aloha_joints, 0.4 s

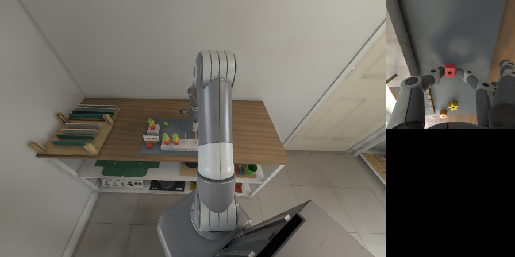R joints 32 36 4 103 -16 48 3, 543 -259 50, 0 0 -100, 76 -65 0, 21, tips 0 -24 175, 30 114 166, 0 20 178, -30 112 167. Torso joints 702. Base. Head -33 49. Camera 6 114 789, 55 -36 -75, -55 -84 0
[0.554, 0.632, 0.078, 1.795, -0.286, 0.835, 0.045, 0.14, 0.000, -0.024, 0.175, 0.030, 0.114, 0.166, 0.000, 0.020, 0.178, -0.030, 0.112, 0.167, 0.702, 0.000, 0.000, 0.000, -0.578, 0.854]

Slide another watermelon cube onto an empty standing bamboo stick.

[0.539, 0.458, 0.093, 1.873, -0.304, 0.947, -0.001, 0.04, 0.000, -0.017, 0.174, 0.030, 0.104, 0.172, 0.000, 0.010, 0.174, -0.030, 0.108, 0.170, 0.702, 0.000, 0.000, 0.000, -0.577, 0.854]
